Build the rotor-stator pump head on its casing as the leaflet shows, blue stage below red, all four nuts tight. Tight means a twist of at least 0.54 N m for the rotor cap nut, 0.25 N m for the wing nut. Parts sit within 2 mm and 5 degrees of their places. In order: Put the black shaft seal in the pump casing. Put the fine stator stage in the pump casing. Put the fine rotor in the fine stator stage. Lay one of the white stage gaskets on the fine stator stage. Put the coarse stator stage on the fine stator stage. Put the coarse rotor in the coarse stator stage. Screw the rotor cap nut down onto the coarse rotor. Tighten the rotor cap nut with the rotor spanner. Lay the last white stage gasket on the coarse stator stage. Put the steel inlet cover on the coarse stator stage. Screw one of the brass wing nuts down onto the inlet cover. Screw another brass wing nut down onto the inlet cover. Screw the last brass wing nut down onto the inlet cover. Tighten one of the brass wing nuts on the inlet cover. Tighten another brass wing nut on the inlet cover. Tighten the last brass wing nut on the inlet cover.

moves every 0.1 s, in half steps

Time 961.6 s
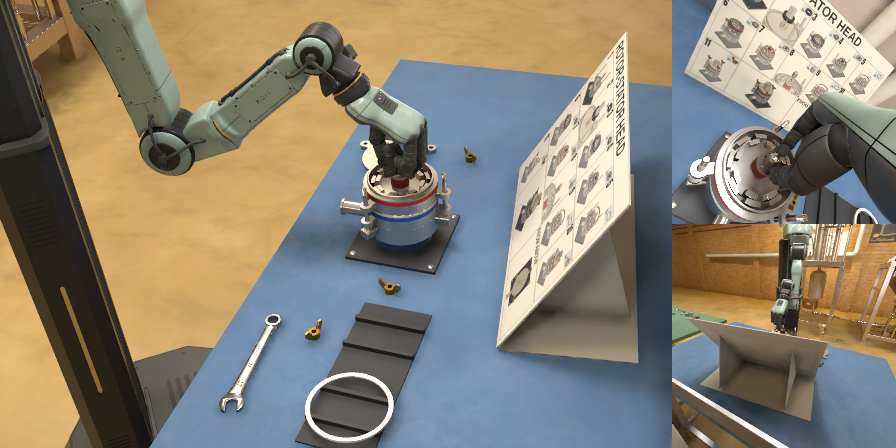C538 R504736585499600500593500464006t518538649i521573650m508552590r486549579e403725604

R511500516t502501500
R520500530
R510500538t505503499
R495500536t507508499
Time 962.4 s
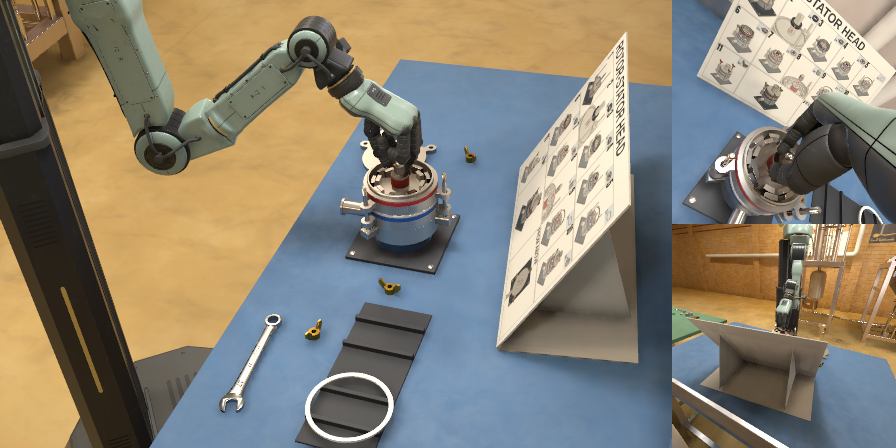C538 R502736590500600500593500464006t521540648i522578651m508552590r486549579e400726605

R505502464i499495499
R518500481i500493499
R526500506
R525500529i500499500
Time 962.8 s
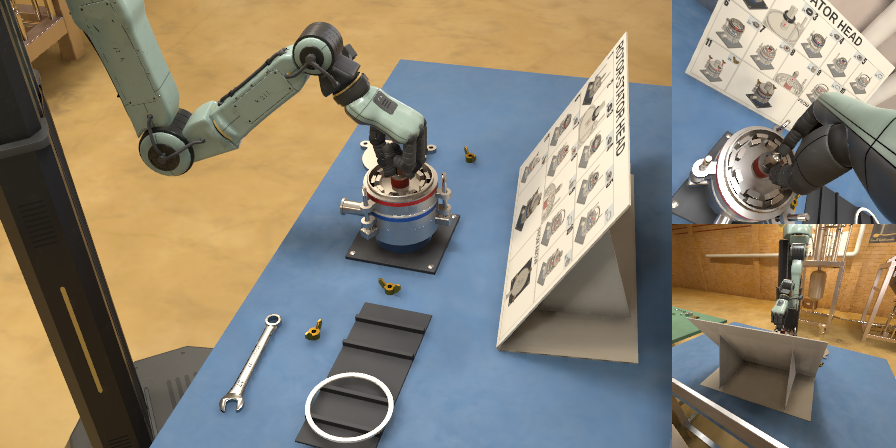C538 R505737586499600500593501464008t517536649i521573650m508552590r486549579e404725604

R512500539i500501500
R496500535t506507499
R479500516t504507498
R469500493t501502499
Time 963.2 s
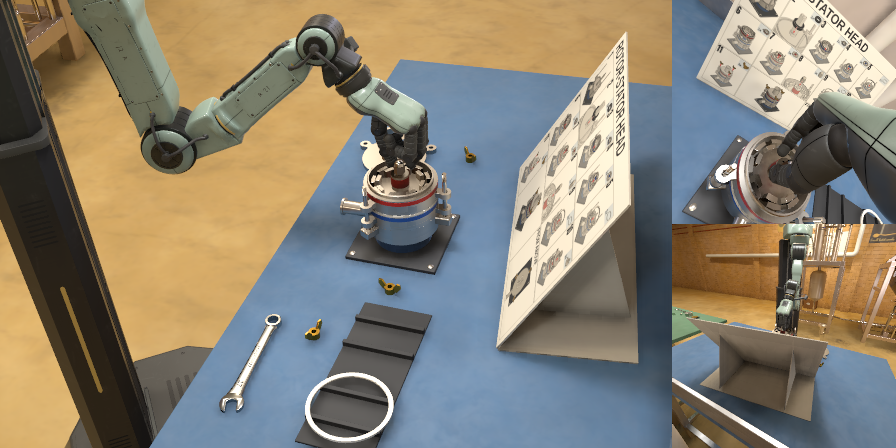C538 R504737592499600499593500464004t520539649i521573650m508552590r486549579e402725605

R475500471t499499500
R488502461
R505502464i499494499
R520500482i500493498
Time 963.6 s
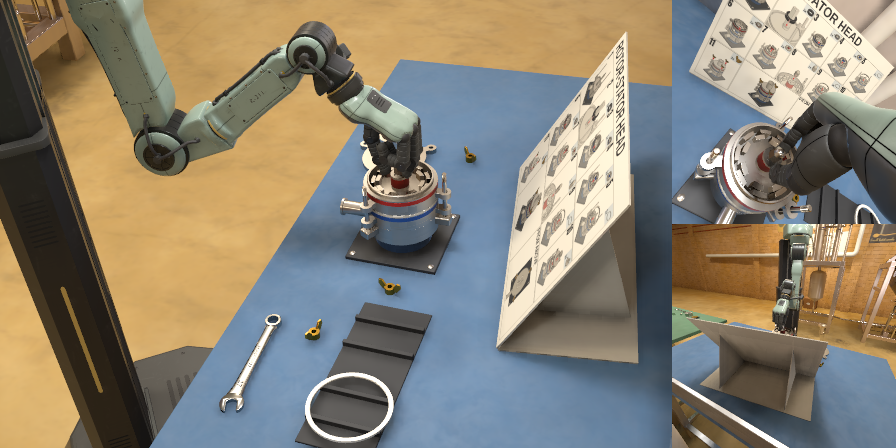C538 R502737586500600500593500464006t520539649i521575651m508552590r486549579e401726604

R527500509i500497499
R525500529i500500499
R510500538t503503500i500501501
R496500535t506507499
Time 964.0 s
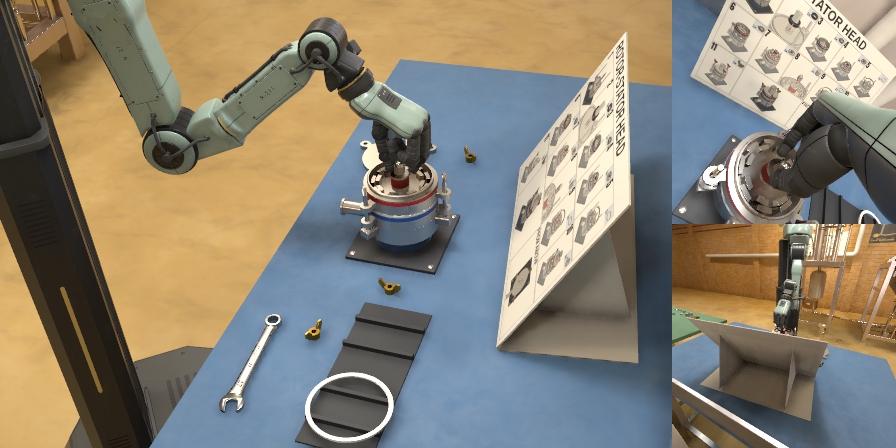C538 R506737590499600500593501464009t517534649i521573650m508552590r486549579e404725605

R480500514t504507499
R470500492t501502500
R477500472
R487502462t499499500
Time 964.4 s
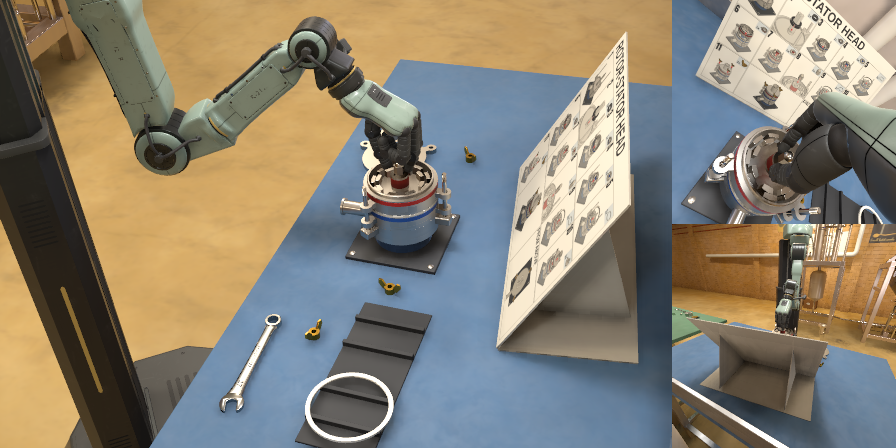C538 R502736590500600500593500464007t520540649i521579652m508552590r486549579e400726605

R503502467t499499500i500493498
R520502482i500493498
R528500507
R525500529i500501500
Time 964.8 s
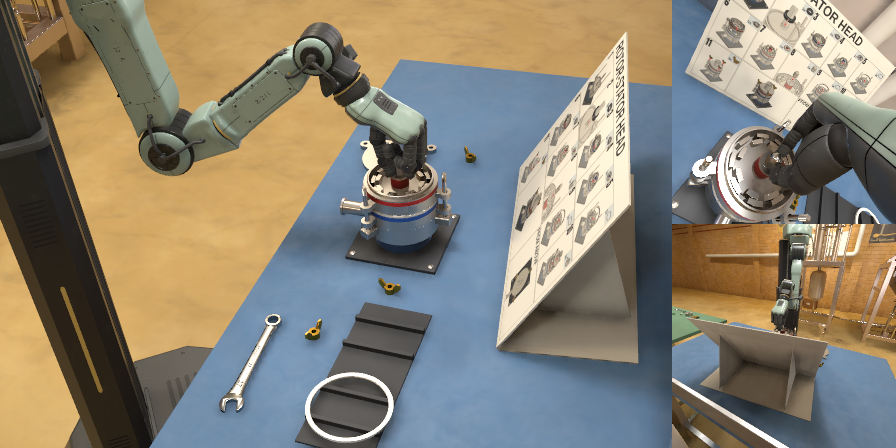C538 R505737586499600500593501464007t516536649i521572650m508552590r486549579e404725604

R510500538
R496500535t507507499
R479500516t505507498
R469500493t501502499
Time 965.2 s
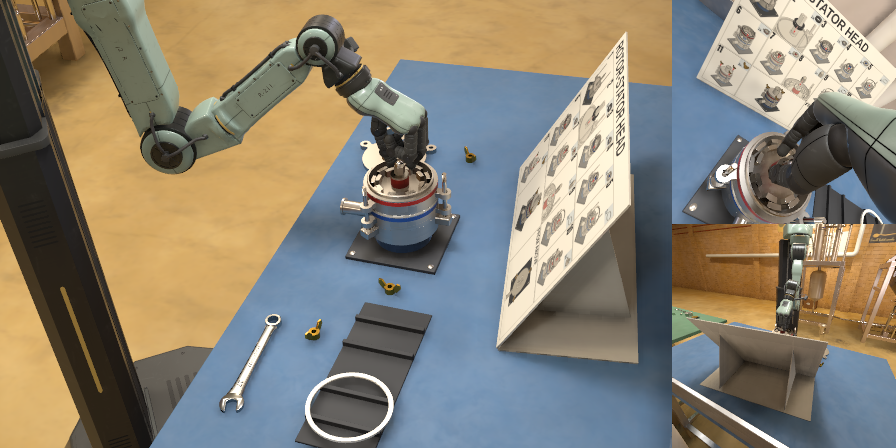C538 R504737592499600499593500464004t521539649i521573650m508552590r486549579e402725605

R475500471t499500500
R488502461
R504502465i499493499
R520502482i500492498
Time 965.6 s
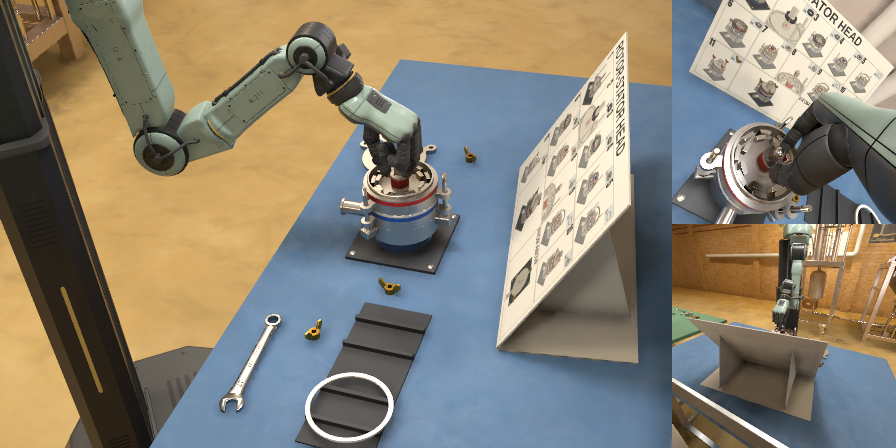C538 R502737586500600500593500464005t520539648i521575650m508552590r486549579e401726604

R528500507i500497499
R525500529i500500499
R510500538i500502501
R496500535t507507499
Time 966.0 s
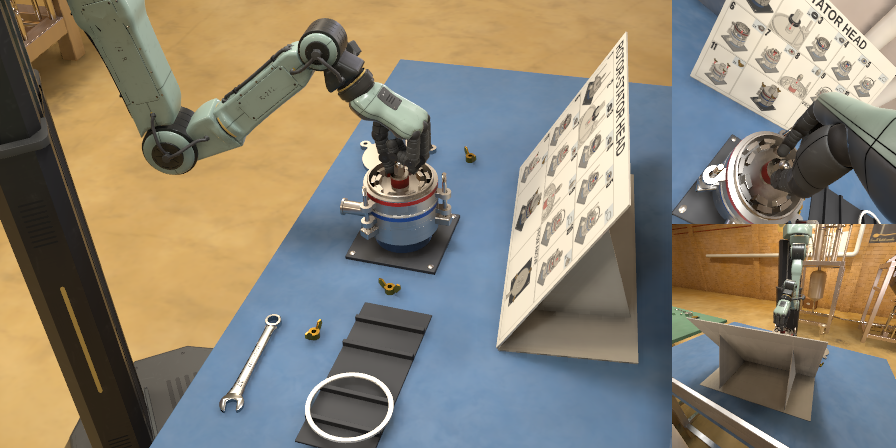C538 R506737590499600500593501464009t516534649i521573649m508552590r486549579e404725605

R479500516t505507499
R469500493t501502500
R477500472t500499500
R488502461t499499500
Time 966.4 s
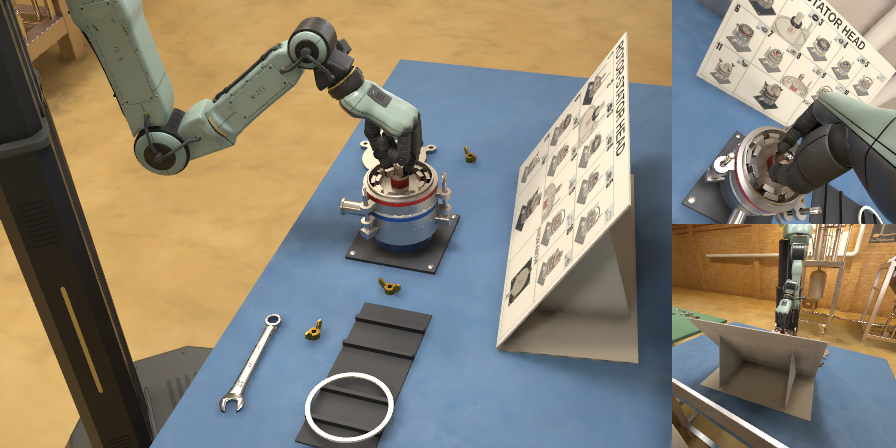C538 R502737590500600500593500464007t520540649i522579652m508552590r486549579e400726605

R504502465t499499500i499493498
R518502481i500492497
R528502507i500497499
R525500529i500501500
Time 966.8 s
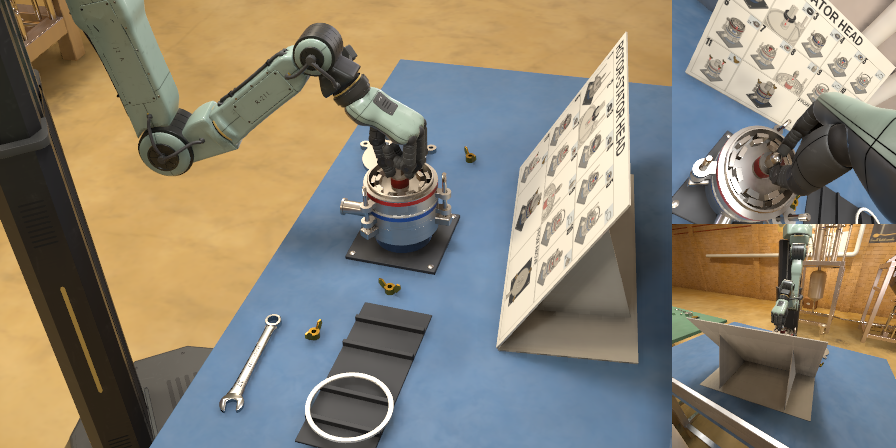C538 R505737586499600500593501464007t517536649i521572649m508552590r486549579e404725604

R510500538
R496500535t507507500
R481502517t506507499
R469502493t501502500
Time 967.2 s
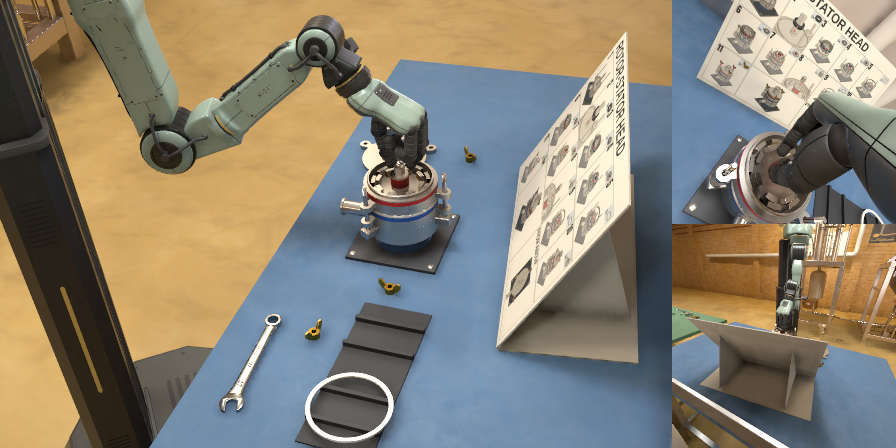C538 R504737592499600499593500464004t520539649i521573650m508552590r486549579e402726605

R475498471t499500500
R487500460
R506504466t499499500i500493499
R522502483i500492499
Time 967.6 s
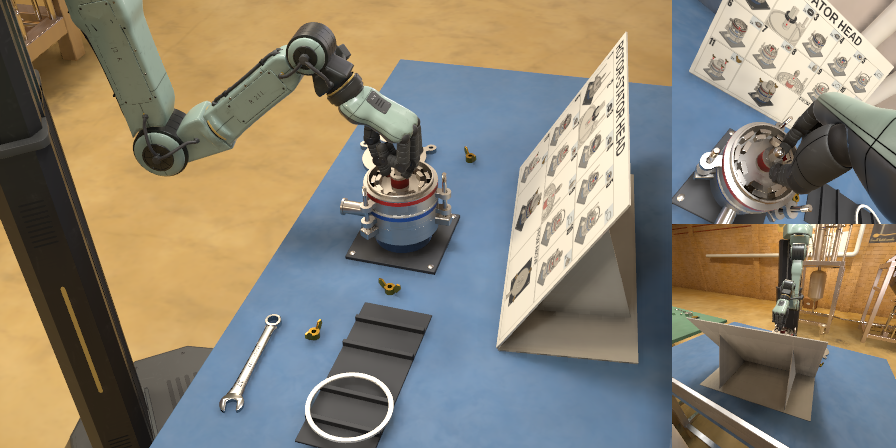C538 R502737586500600500593500464005t520539649i521575650m508552590r486549579e401726604

R527500509i500496500
R525500529i499500500
R510502538i500502500
R495502536t508507499
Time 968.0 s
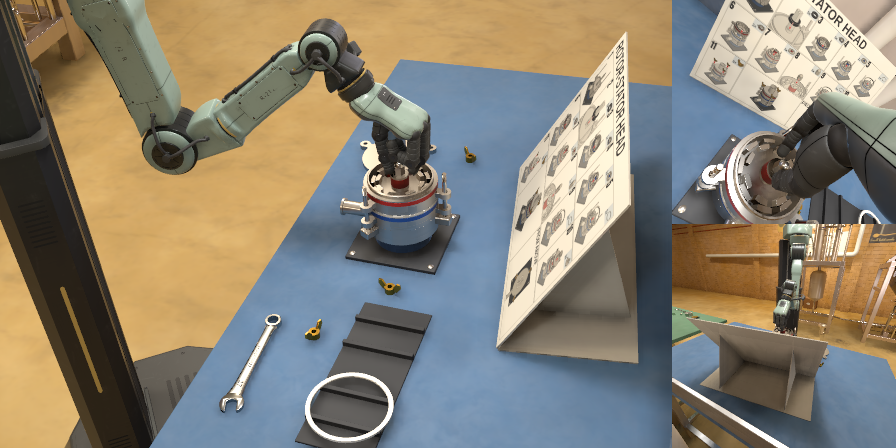C538 R506737590499600500593501464010t515533649i521573650m508552590r486549579e404725605

R494502522t507508499
Rt502502499
R500498500t499500500
hold
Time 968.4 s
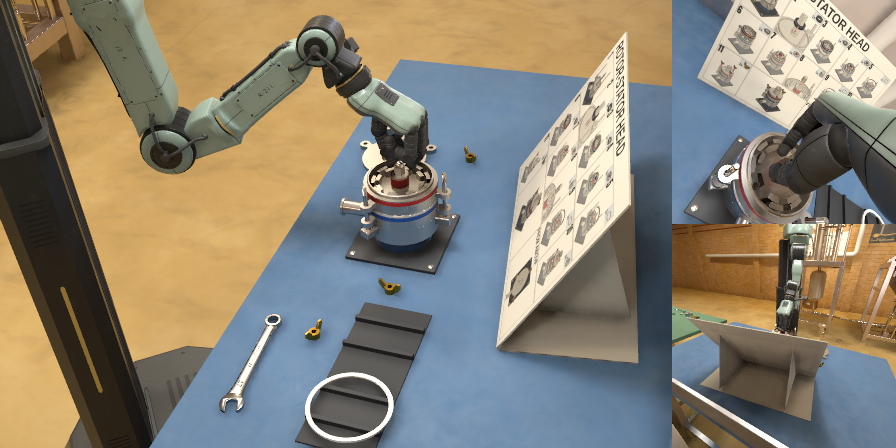C538 R505737593500600500593500464004t521540648i521574650m508552590r486549579e403725605

R500496500
R500478500
R500460500
R500456500
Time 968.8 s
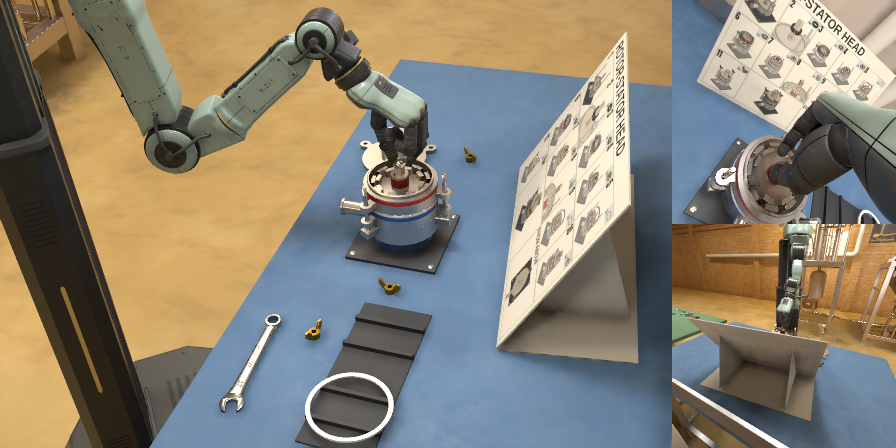C538 R505733593500600500593500464005t520539649i521574650m508552590r486549579e406725605

R500462500
R500478500
hold
hold
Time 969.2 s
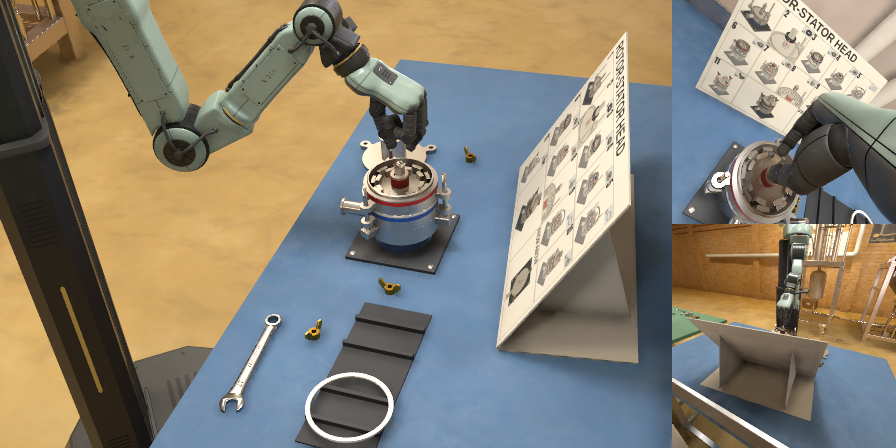C538 R505727593500600500593500464005t520539649i521574650m508552590r486549579e409724605

R500500500
Rt500499500
Rt500494502i499508502
Rt499479503i498524503
Rt499462502i498540501
Rt501460499i500541497
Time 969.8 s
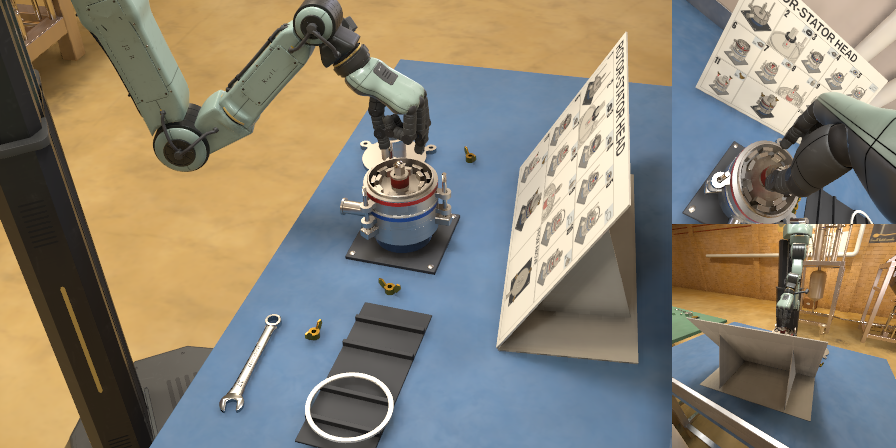C538 R505727593499600500593500464036t519519652i519597653m508552590r486549579e409724605

Rt501468496i500528495
hold
Rt500492498
hold
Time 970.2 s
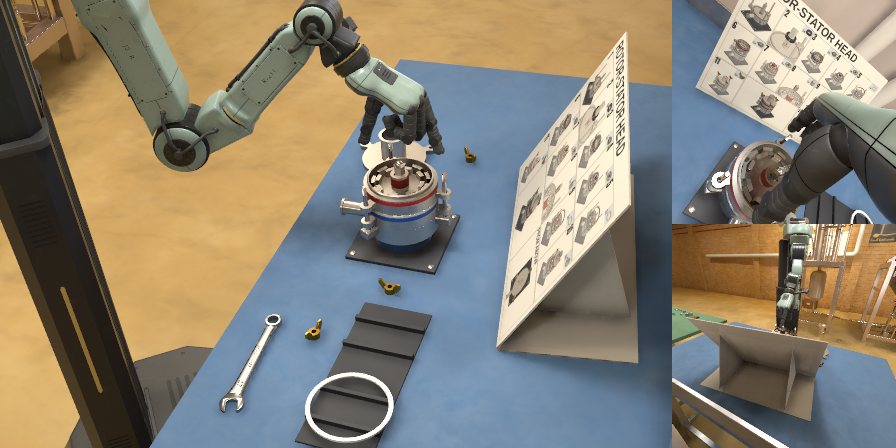C538 R505727593500600500593500464081t520488648i519625648m508552590r486549579e409724605

R500498500
R500492500e500492500
R500480500e498480499
R500468500e498468499
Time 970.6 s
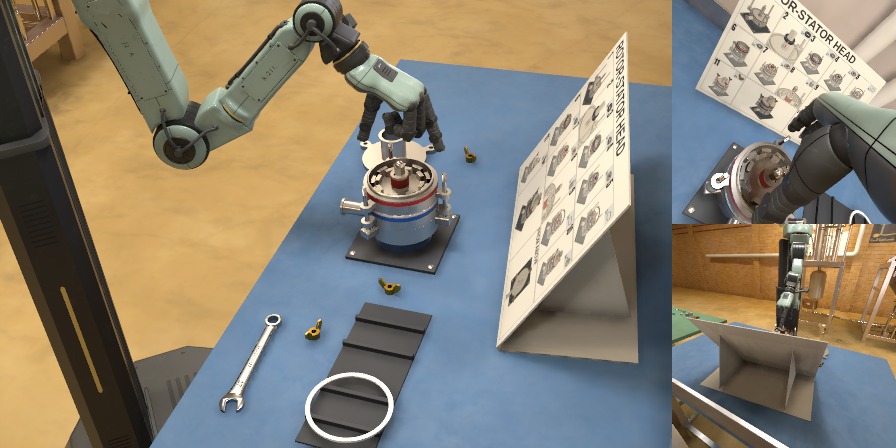C538 R505725593500600500593500464082t520487648i519625648m508552590r486549579e409722605

R500458500e503460499
R500448500e507458500
R500452500e505458499
R500460500e500460500
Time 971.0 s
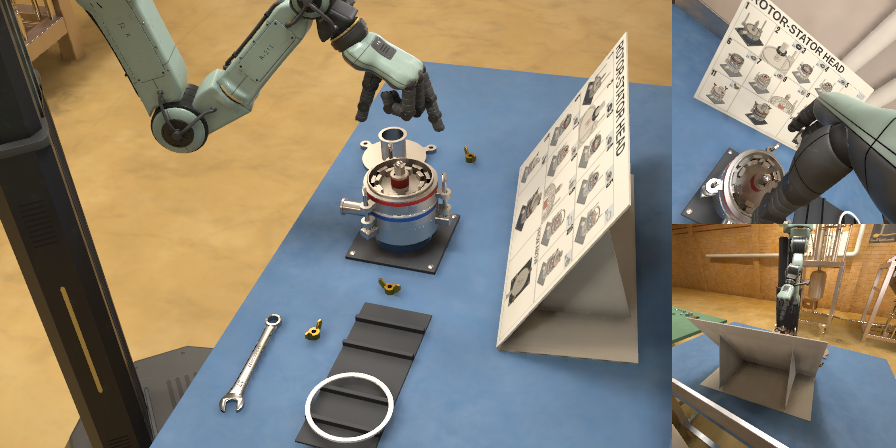C538 R505715593500600500593500464082t520487648i519625648m508552590r486549579e410713605

R500462500e498460499
R500456500e500460500
R500458500e500460500
R500462500e498460499
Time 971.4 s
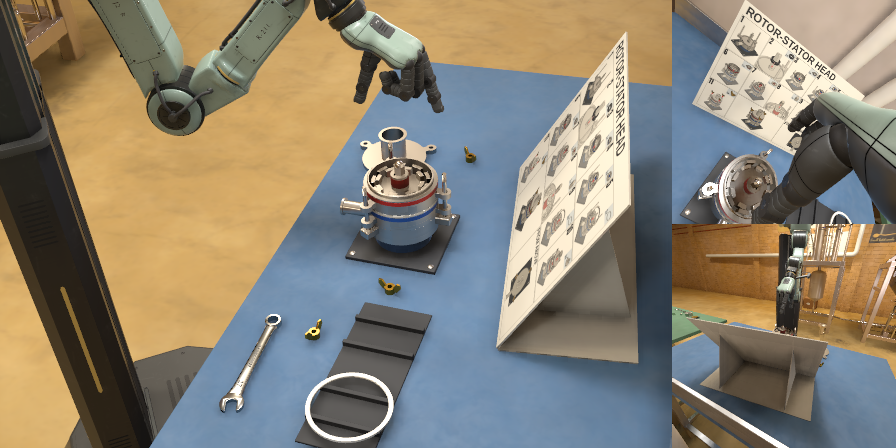C538 R505705593500600500593500464082t520487648i519625648m508552590r486549579e411704605

R500462500e498460499
R500458500e500460500
R500460500e498460499
R500464500e496460500
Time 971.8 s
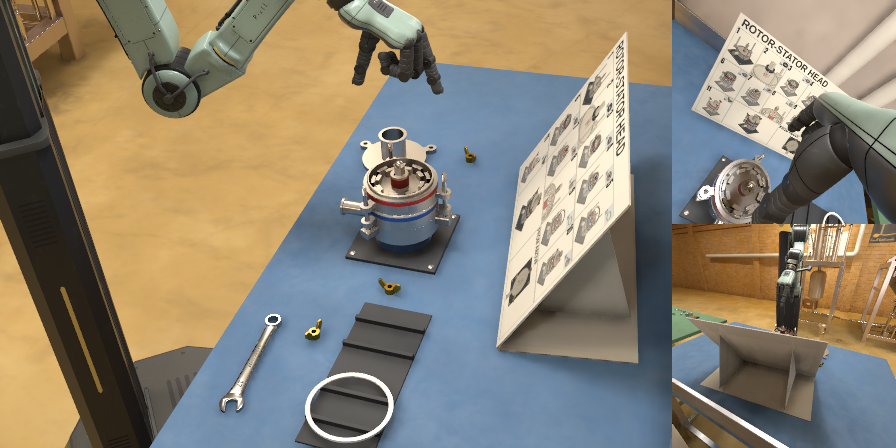C538 R505697593500600500593500464082t520487648i519625648m508552590r486549579e410695605

R500472500e490462501
R500482500e491474499
hold
hold
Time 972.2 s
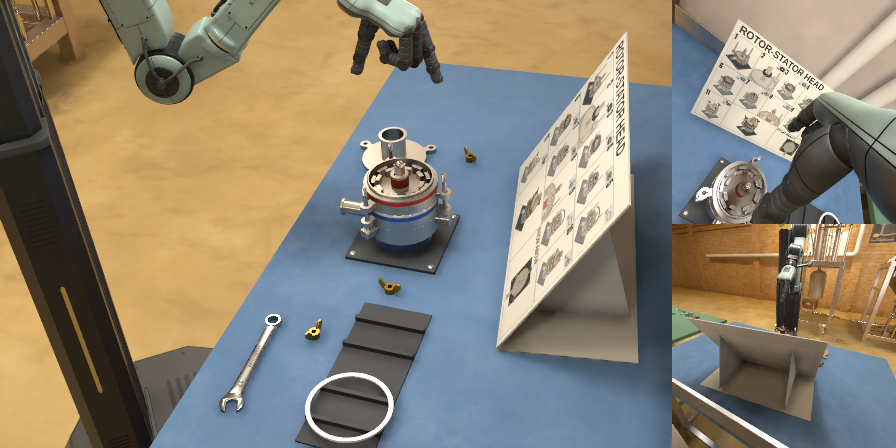C538 R505693593500600500593500464082t520487648i519625648m508552590r486549579e409689605

R500500500
hold
hold
R484512484t500507501i500497501
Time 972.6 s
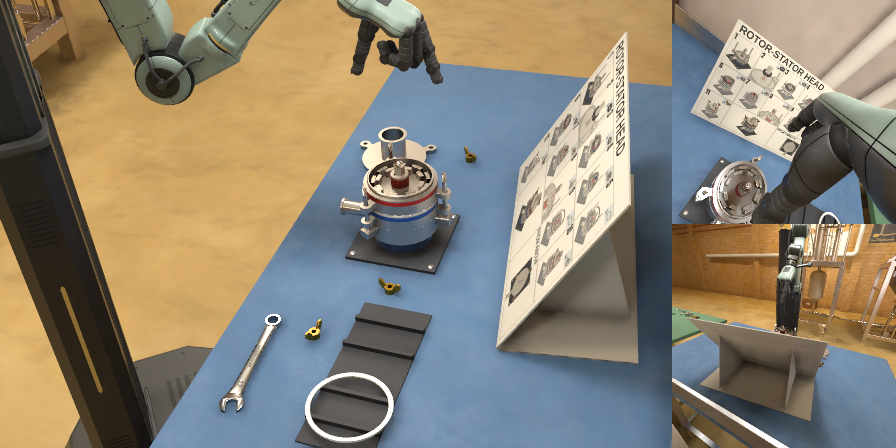C538 R505693592500600500593500464082t520487648i519625648m508552590r486549579e409689605

R467526465500498500500t500511501i500494502
R452538447t500513501i500491502
R443544434t500511500i500489501
R440550432t500511500i500489500
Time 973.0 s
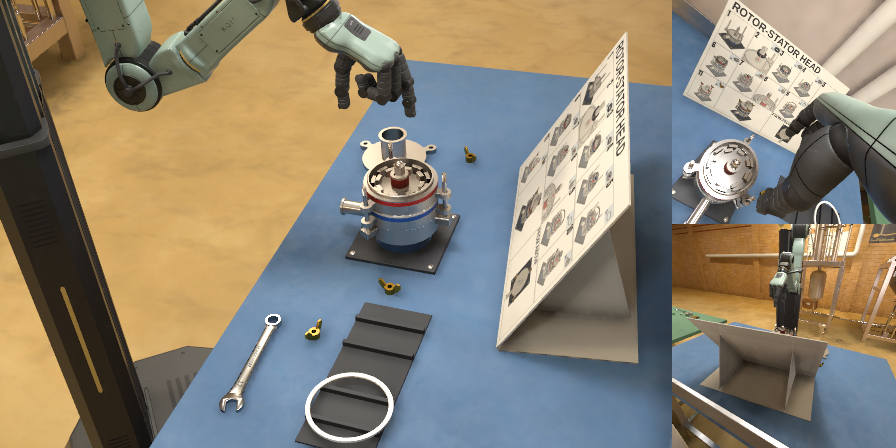C538 R494702580500600500594500465061t520503649i520613651m508552590r486549579e397691604

R440552432500498500500t500510499i500491499
R440552432t500510495i500491500
R440552432t500511487i500491495
R440554432t501511482i500490490
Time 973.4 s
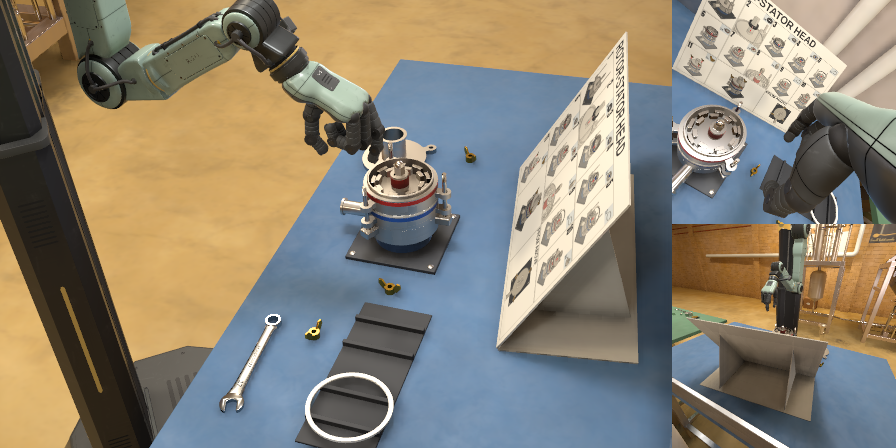C538 R481714564500600501594501466039t520517640i520600648m508552590r486549579e384691609

R440552432t501506487i501490485
R442552433498498499500t501506492i502491485
R442554433t501507497i502491490
R442554433i502491496
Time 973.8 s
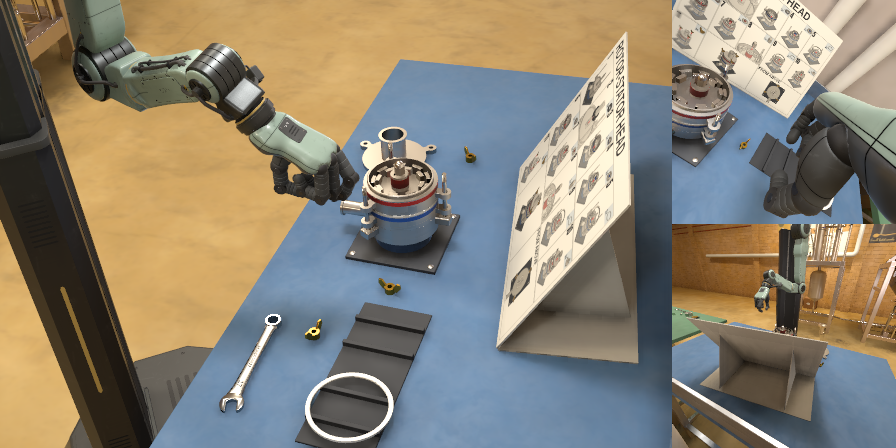C538 R467726549501600501594500467024t522526629i522587631m508552590r486549579e380691614

R443554432499500502500t500507499i501491499
R443554432t501506500i501495500
R442554433499498502500t500498501i500498499
R442556433t501503498i502491497m500500497r500500498
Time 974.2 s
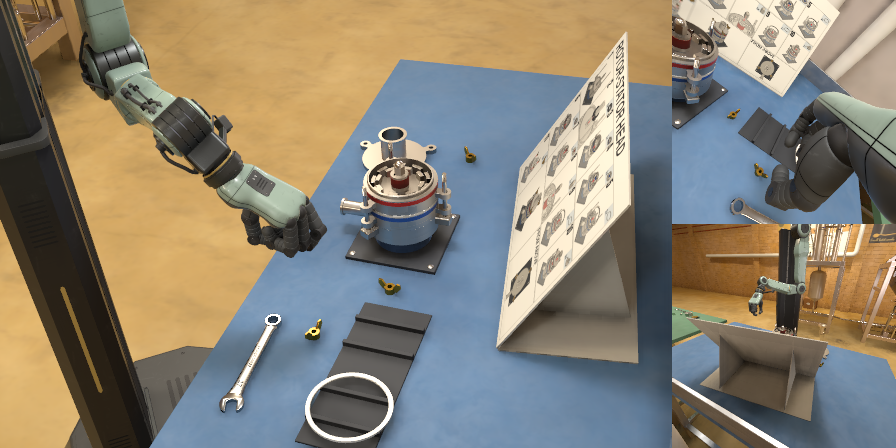C538 R454738534501600501595500468017t522530629i523581630m508552590r486549579e383691614

R442556433t500498499i500499500m500501500r500500501
R443556434t500503500r500500501
R444560437497498501500m500500502
R448560439
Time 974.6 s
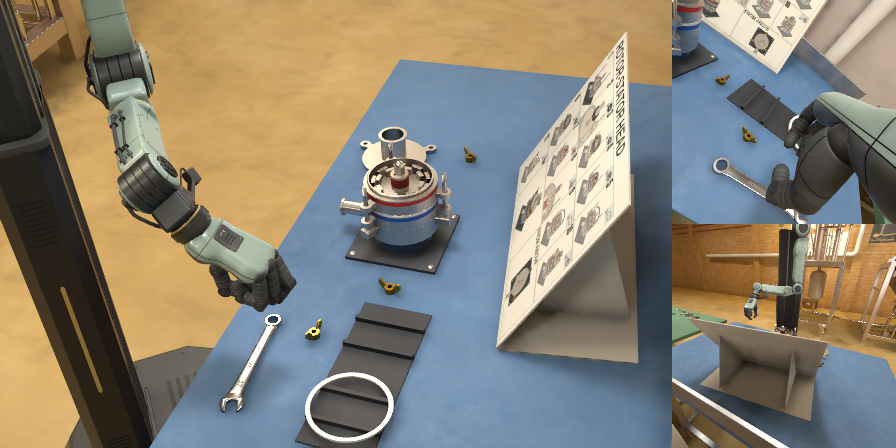C538 R442751520501600501595499469014t522533629i523579630m508553590r486549580e388691608

R452558444t500501500
R464550458
R479538476
R492520490
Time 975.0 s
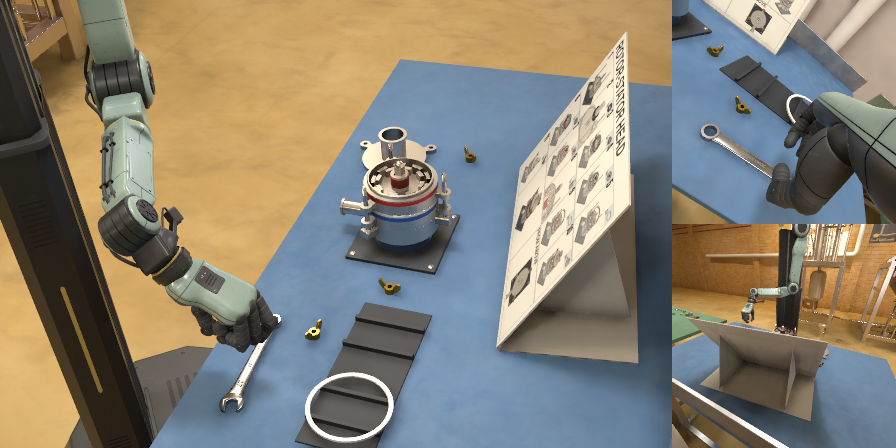C538 R435762511501600501595499469014t522533629i523580630m508552590r486549580e389691600

hold
R499498502499500502500
hold
R502502501
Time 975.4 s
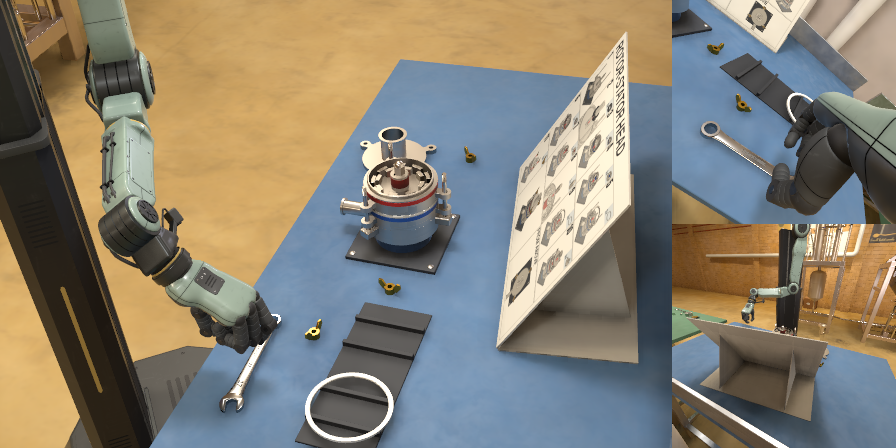C538 R435762512500600500595500469014t522533629i523580630m508552590r486549580e389691600

R505514503
R508526507499500497500
R512538512498500496500
R512548514498502496500
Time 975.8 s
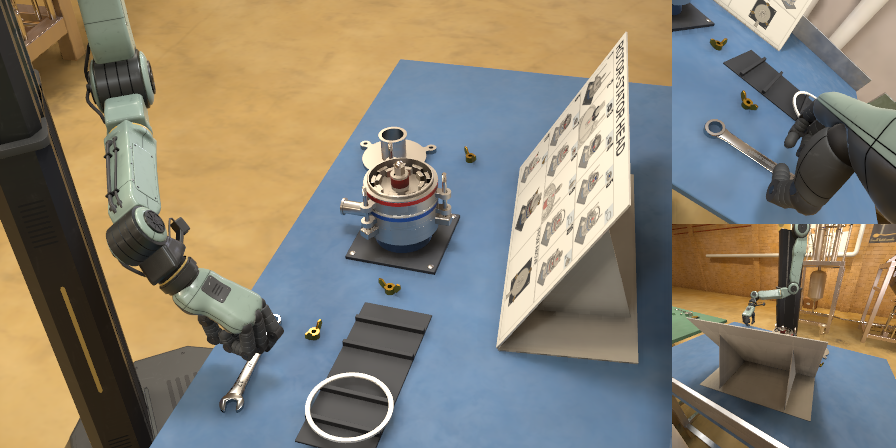C538 R437769513502600500595498469014t522533629i523580630m508552590r486549580e389691600

R510552511497502494500
R506548506
R502538501
R500526500
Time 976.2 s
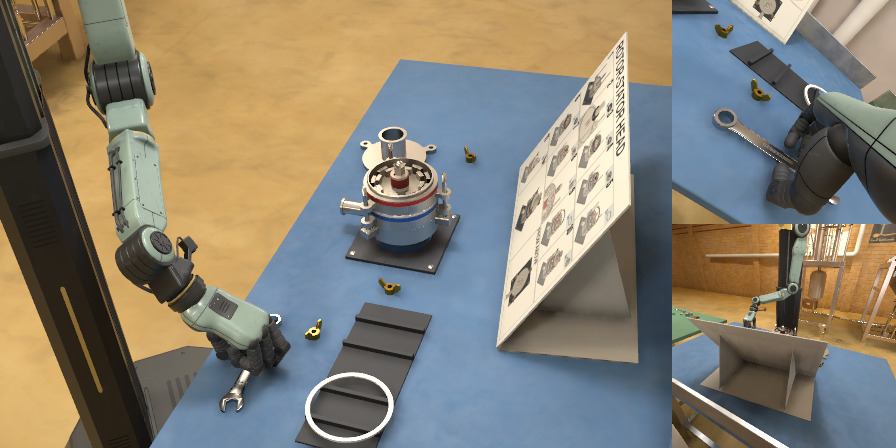C538 R438778514504600499595496468014t522533629i523580630m508552590r486549580e389691599

R500512500
hold
hold
Rt500503500i500497500
Rt500504500i501495500
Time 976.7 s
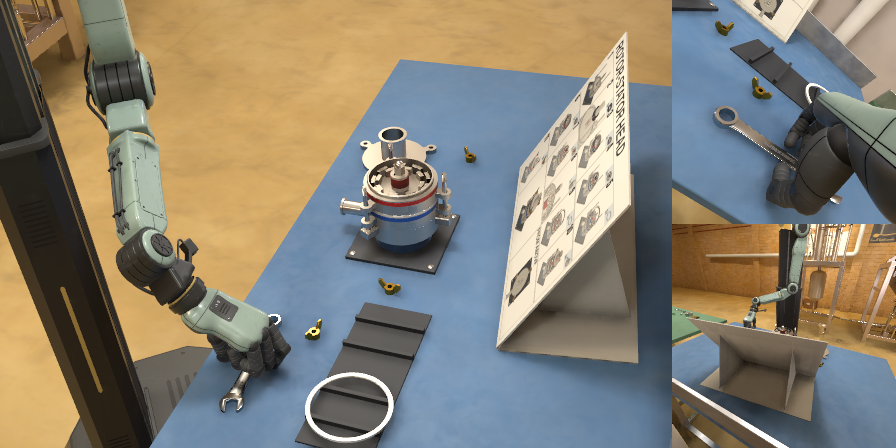C538 R438779514504600498595495468013t522534628i523579630m508552590r486549580e390691598

hold
Rt500503501i501495501
Ri500496501
Ri500495501
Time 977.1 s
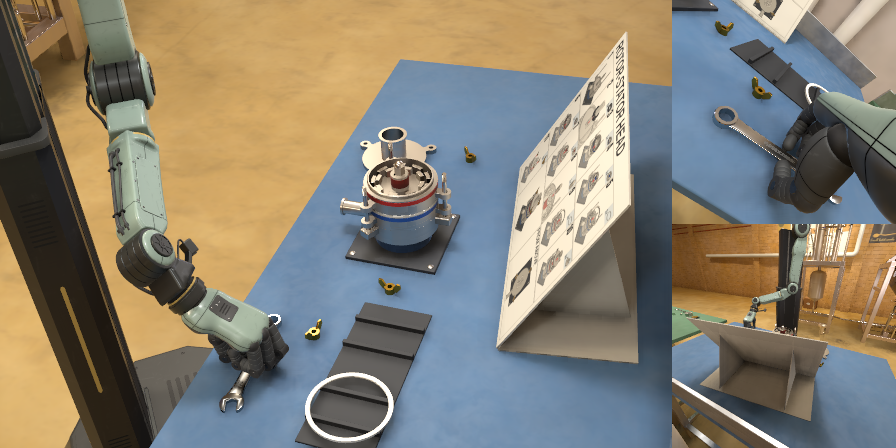C538 R438779514504600498595495468006t522538628i524573631m508552590r486549580e390691598

Rt500497500i500495500
Rt500498500i500499500
Rt500501499i500499499m500500499r500500499
Rt500504499i500498499m500500496r500500496
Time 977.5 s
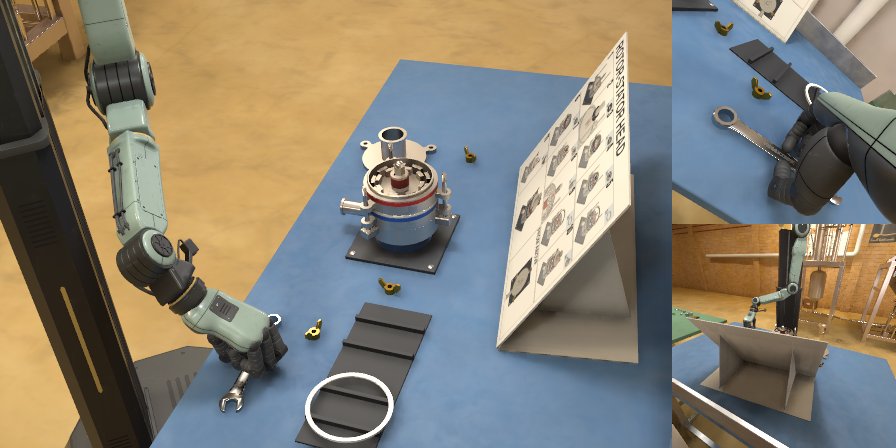C538 R438779514504600498595495468005t522537628i524570630m508552589r486549579e390691598

hold
Rt500503499i500497499m500500496r500500496
Rt500503499m500500496r500500497
Rm500500496r500500497
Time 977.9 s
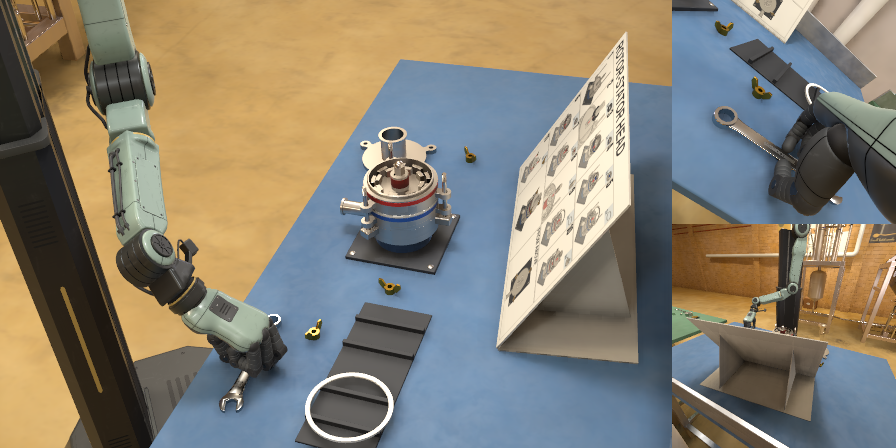C538 R438779514504600498595495468004t522538628i524570630m508552584r486549574e390691598

Rm500500496r500501497
R499500502m500500497
R499494502m500501497r500501498
R499488502i501497499r500501498
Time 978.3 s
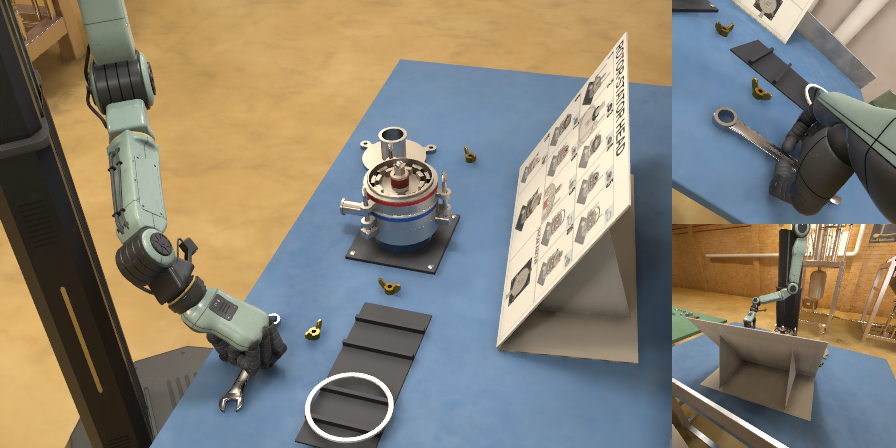C538 R438778514504600498595495468004t522539628i524570630m508553580r486550571e389691599

R500486500i501496499m500501498
R501482498
R500480500
R500476500t500504499
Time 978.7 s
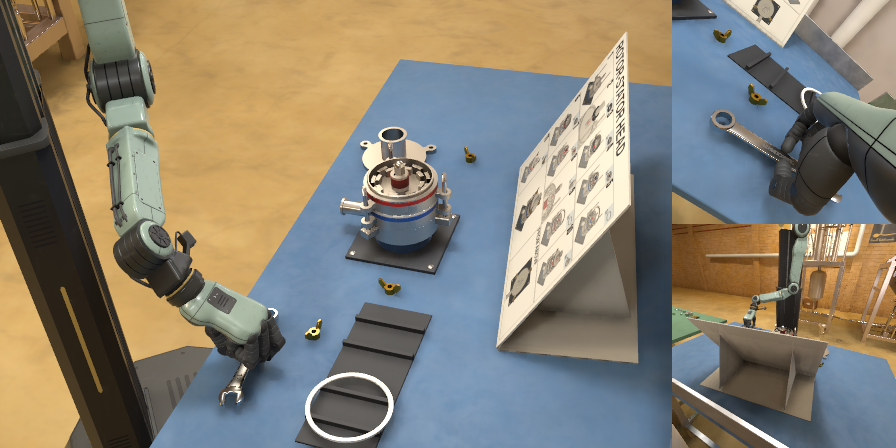C538 R438774514504600498595495468004t522538628i525569631m508554578r486551570e389691600

R500472500m500500501
R500476500
Rt501503499
Rt501504499
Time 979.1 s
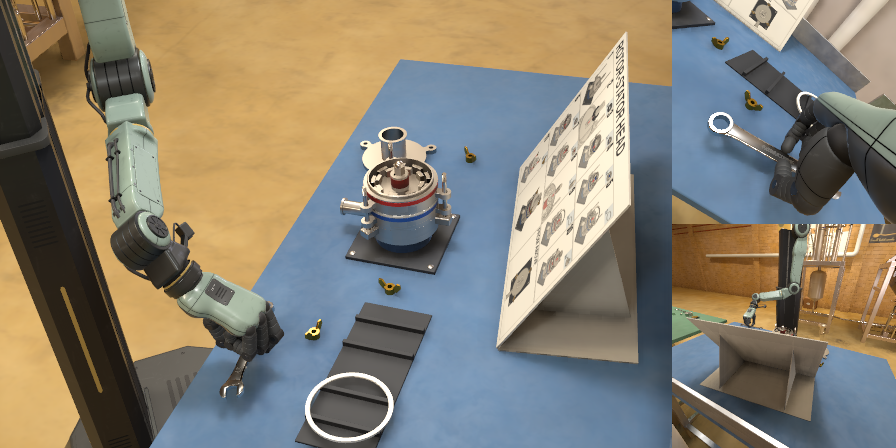C538 R438771514504600498595495468004t522539629i525569631m508554579r486551570e389691601

Rr500500501
R500498500
R501492505
R506480513500498500500
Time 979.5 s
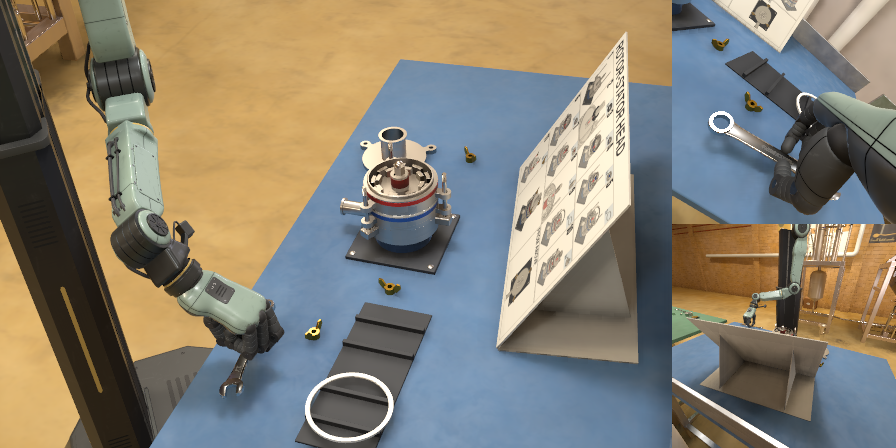C538 R439769515504600498595495468004t522539629i525569631m508554579r486551571e389691602

R515468525502494501500
R525460540503494502500
R532456556505492503500
R538452569505490503500
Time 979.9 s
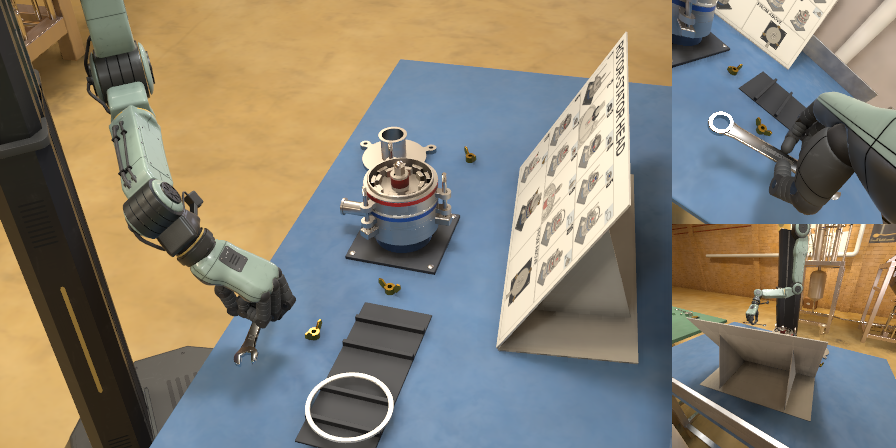C538 R444760525502600501596498474004t522539629i525569631m508554579r486551571e387691608

R543452576507490504500
R544452579508490502500
R546452580506490501500
R547456578505490503500
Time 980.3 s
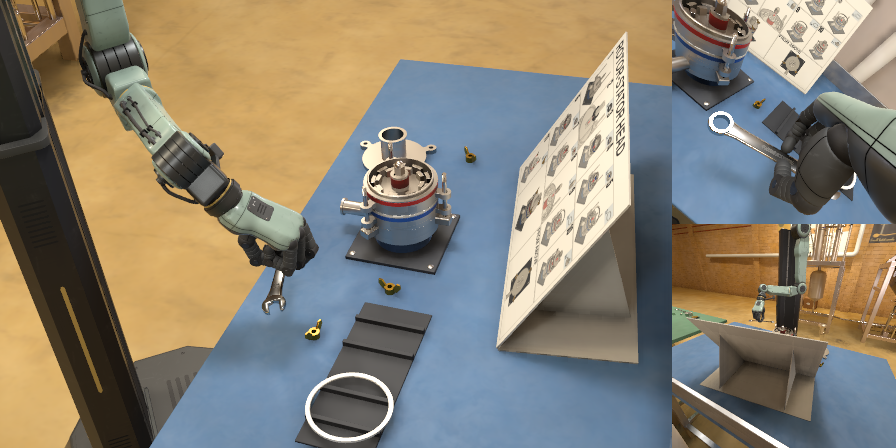C538 R454750543499600505598502481004t522539629i525569631m508554579r486551571e383691616

R548458581507490504500
R548458581508488502500
R548460581508488502500
R548460581508490502500
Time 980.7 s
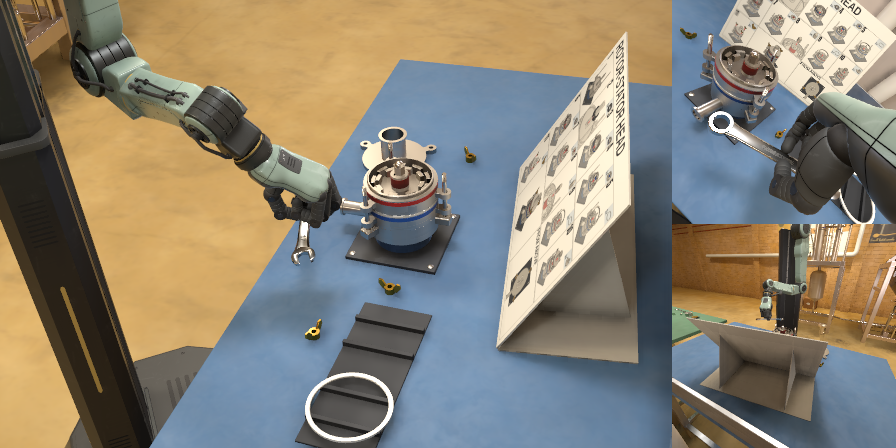C538 R464740562495600509599506489004t522539629i525569631m508554579r486551571e378690617

R549462582507490504500
R549464582507490504500
R551464583508490502500
R550464585508490502500
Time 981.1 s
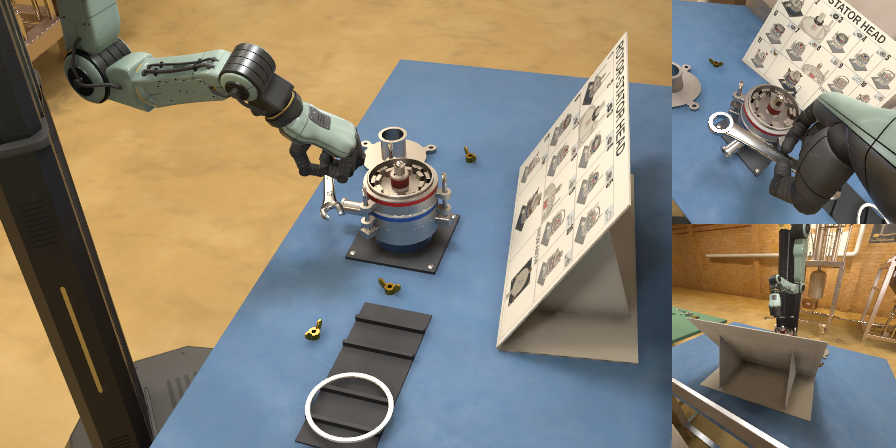C538 R475732581491599512599510497003t522539629i525569631m508554579r486551571e377691613

R550468585507490504500
R552470586507490504500
R552474586507488504500
R552476586507488504500
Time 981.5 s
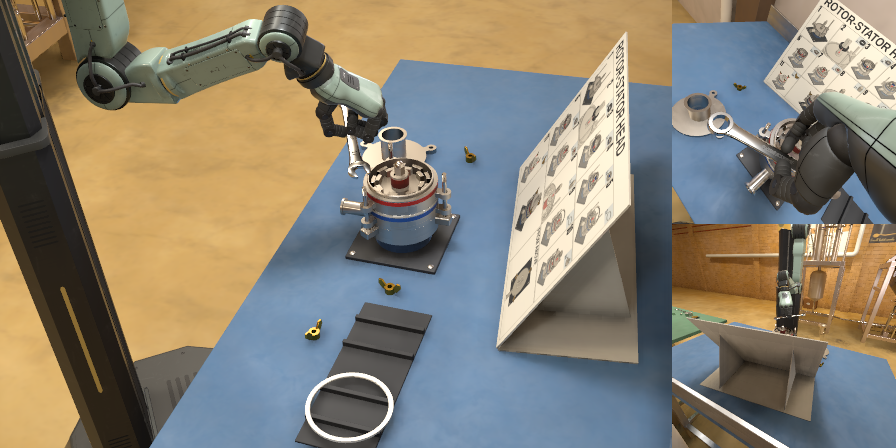C538 R486726600485598514599514506003t522539629i525569631m508554579r486551571e384691608

R552484586505490503500
R549494582505492503500
R540510565505492503500
R527528541505494503500
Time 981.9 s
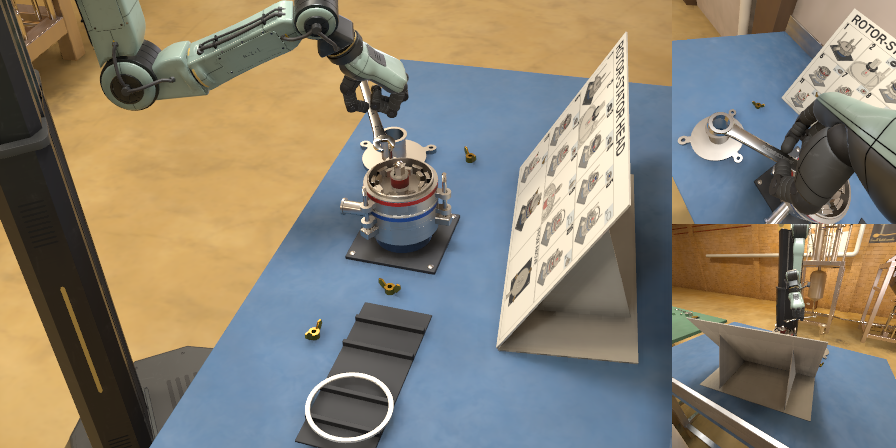C538 R495727616481597516598517512003t522539629i525569631m508554579r486551571e393691606

R514534520503496502500
R505532507
R502522501
hold
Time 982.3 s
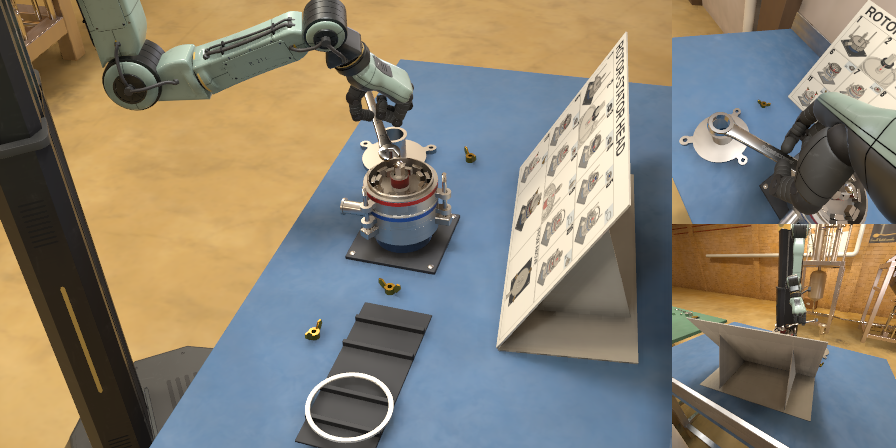C538 R496733618480597516597518514003t522539629i525569631m508554579r486551571e394691606

hold
hold
R499510497t502505498
R500518496497502501500r500500499
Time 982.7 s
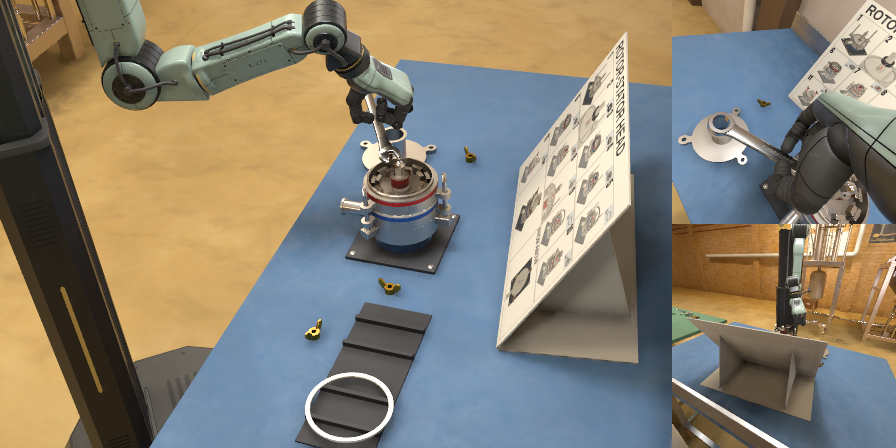C538 R496734617480597516597518514003t522539629i525569631m508554579r486551571e394691606

R503516490m500500499
R505510487r500500498
R505504487
R506500490
